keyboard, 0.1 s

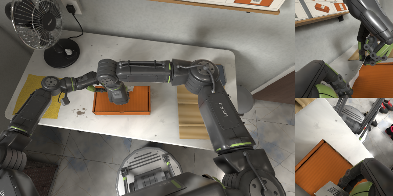R -94 659 279, -1 82 57, 11 56 -82, 0, tips 15 41 125, 23 54 125, 6 52 125, -10 42 57, -22 41 52. L -189 690 303, 53 85 -5, -70 41 -59, 0, tips 16 -42 123, 24 -50 126, 6 -49 124, -10 -41 61, -22 -40 55. Base. Camera 809, 1 94 35, 100 -1 0

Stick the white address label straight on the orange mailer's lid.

R> f5 s5
